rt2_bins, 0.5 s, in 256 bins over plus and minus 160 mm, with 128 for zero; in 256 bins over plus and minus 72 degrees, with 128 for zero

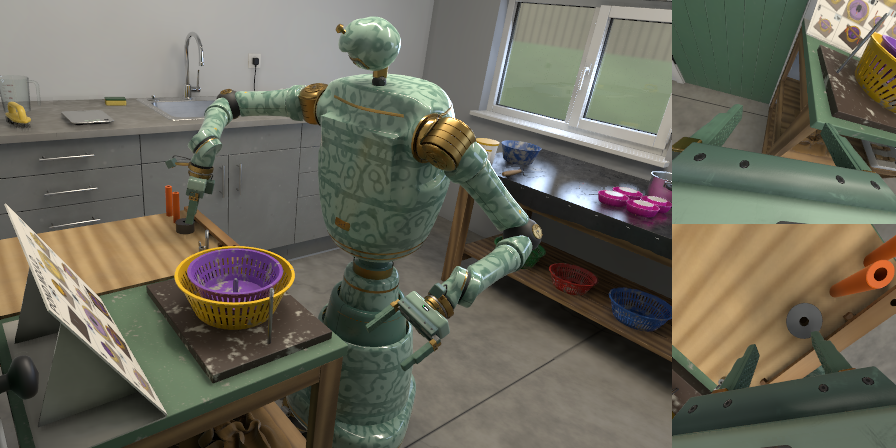R 439 -332 76, 19 -6 -98, -56 -83 -5, 73. L 365 388 34, 86 -18 -48, -13 -98 13, 110. Base. Camera 1075 932 677, -64 -66 -40, -74 66 9

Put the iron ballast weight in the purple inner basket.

0 126 105 124 124 129 128 85 128 128 128 128 128 128 0 128 128 128
